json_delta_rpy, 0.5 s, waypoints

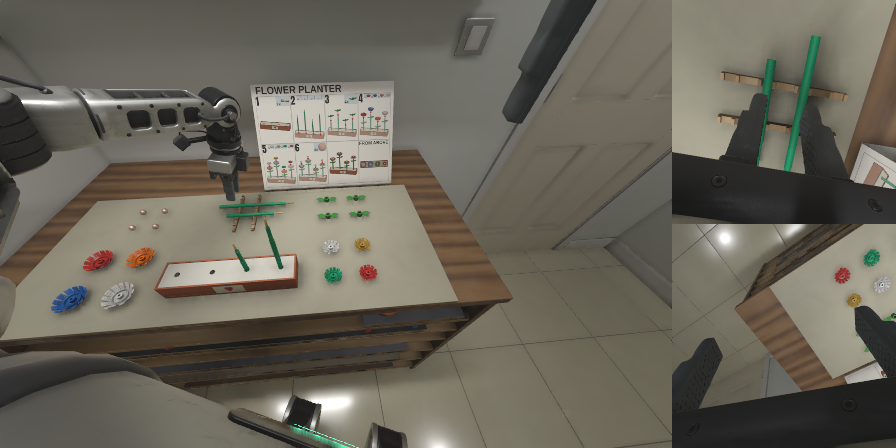R 318 -123 409, 0 0 -100, 0 100 0, 110. L 492 401 91, -9 17 -98, 95 30 -4, 29. Base. Camera 117 20 468, 65 17 -74, 26 -97 0

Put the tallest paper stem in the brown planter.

{"right": {"position": {"x": 0.0, "y": -0.1, "z": 0.0}}, "left": {"position": {"x": 27.6, "y": -11.2, "z": -45.8}, "rotation": {"roll": 10.8, "pitch": 1.1, "yaw": 2.5}}, "base": {"forward": -0.1, "left": 0.0, "turn_left": 0.0}}
